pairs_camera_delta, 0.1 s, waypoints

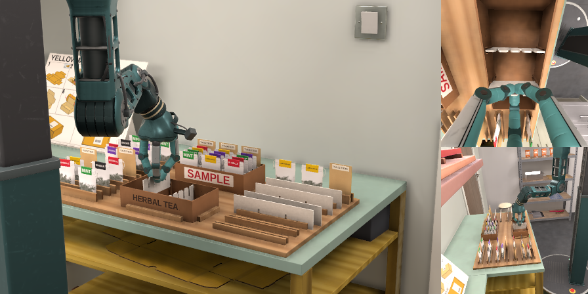R -148 68 1738, -4 96 29, -88 11 -46, 0, tips 0 -7 151, 6 3 152, -9 5 153. Base. Camera 614, -1 -96 -27

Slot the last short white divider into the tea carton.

position x=+0 y=+14 z=+4 rotation rx=-0.2 ry=+1.3 rz=+0.1 grip=+3 thumb thumb_x=+0 thumb_y=+12 thumb_z=-7 index index_x=-17 index_y=-10 index_z=-12 middle middle_x=+20 middle_y=-11 middle_z=-13 | base forward=+0 left=+0 turn_left=+0.0
